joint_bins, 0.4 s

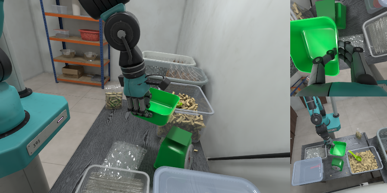R joints -5 20 128 -5 14 120, 443 62 974, 29 12 -95, -36 -90 -22, 0, tips 0 -8 121, 19 4 122, 0 4 123, -19 4 123. Camera 452 -306 1216, -3 89 -46, 99 9 10

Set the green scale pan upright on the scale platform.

147 155 85 125 145 120 1 128 128 128 128 128 128 128 128 128 128 128 128
